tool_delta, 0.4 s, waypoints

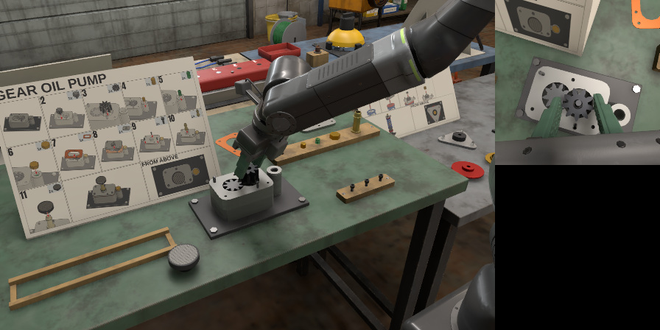R -10 460 713, -31 90 30, 68 0 73, 41. Camera 1401, -1 54 84, 100 3 0

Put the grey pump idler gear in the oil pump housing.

R492501515499500501489
